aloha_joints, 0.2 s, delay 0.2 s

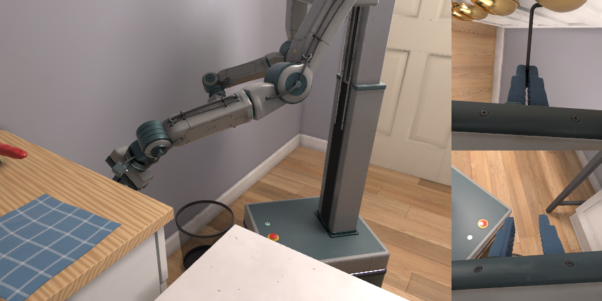R joints -5 4 81 57 -97 -141, 347 -103 733, -25 80 -55, 76 52 40, 30. L joints 30 15 46 40 -46 29, 755 372 770, 59 -22 -78, 60 -53 60, 3. Torso joints 866. Camera 610 1220 1312, -16 -87 -46, -98 18 1
[0.530, 0.261, 0.804, 0.690, -0.803, 0.504, 0.03, -0.096, 0.065, 1.416, 0.997, -1.685, -2.463, 0.27, 0.866]

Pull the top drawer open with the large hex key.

[0.335, 0.227, 1.084, 0.695, -0.834, 0.564, 0.00, -0.096, 0.065, 1.415, 0.997, -1.685, -2.463, 0.27, 0.866]
